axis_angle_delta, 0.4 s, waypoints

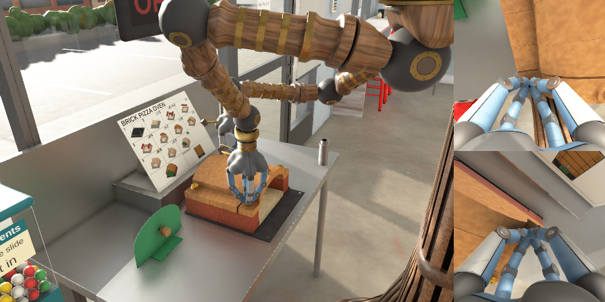R 722 -136 129, 1 1 -100, -17 -99 -1, 2, tips 0 -14 178, 10 -5 176, 4 8 176, -7 0 176. L 503 139 133, 0 0 -100, 60 -80 0, 6, tips 0 13 180, 13 0 179, 0 -13 179, -12 0 179. Base. Camera 37 1026 787, 47 -77 -43, -86 -50 -4

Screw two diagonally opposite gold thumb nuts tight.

right position: -0.2 -0.3 -0.6; rotation: -0.37 0.51 -0.77 1.2; gripper: 0.0; thumb: 0.0 1.2 -0.7; index: -1.5 0.5 -0.8; middle: -0.5 -1.4 -0.8; ring: 1.3 0.0 -0.8
left position: 0.1 0.0 -0.1; rotation: 0.65 0.76 -0.07 0.1; gripper: 0.5; thumb: 0.0 -0.1 -0.1; index: 0.0 0.0 -0.1; middle: 0.0 0.1 -0.1; ring: 0.1 0.0 -0.1
base: 0.0 0.0 0.0
